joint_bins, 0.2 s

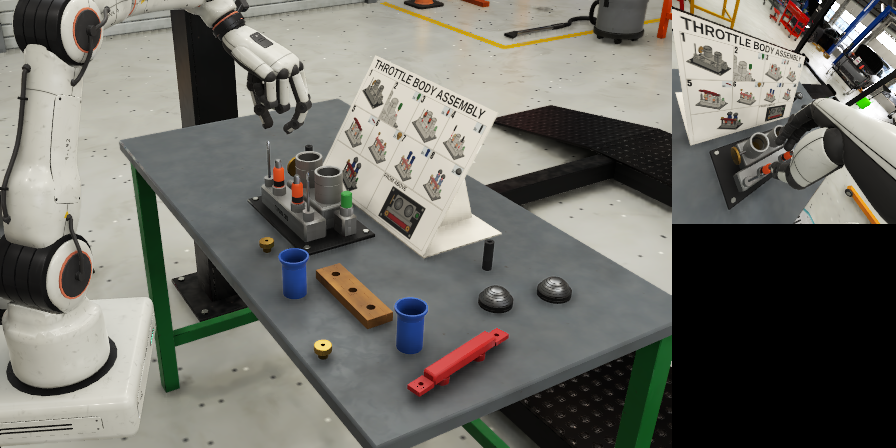R joints -64 14 84 -72 104 67, 435 428 204, 4 -2 -100, 86 -51 4, 32, tips 21 40 177, 34 93 178, 9 93 178, -14 57 94, -30 56 85. Torso joints 360. Base. Camera 401 -1045 764, 9 87 -48, 99 -10 0

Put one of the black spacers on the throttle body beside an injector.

127 139 114 136 109 115 60 128 128 128 128 128 128 128 128 128 128 128 128 128 128 128 128 128 128 128
